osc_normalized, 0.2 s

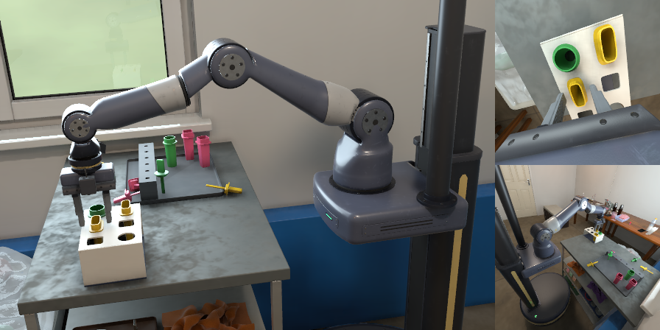R 711 43 113, -1 0 -100, -100 1 1, 48. Base. Camera 588 1259 683, -17 -92 -36, -98 20 -4

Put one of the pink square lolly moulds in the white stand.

[-0.035, -0.065, 0.102, -0.001, 0.003, -0.041, 0.13, 0.000, 0.000, 0.000]
